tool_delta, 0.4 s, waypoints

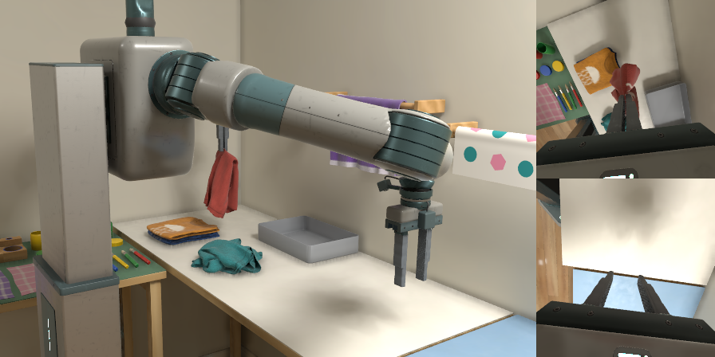R 318 479 1255, 0 100 0, 83 0 55, 56. L -154 312 2045, 0 100 0, 91 0 41, 4. Base. Camera 631, 0 20 98, 100 -1 0

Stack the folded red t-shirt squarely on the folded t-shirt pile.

R500500500 L600488516500501470497 B500500500
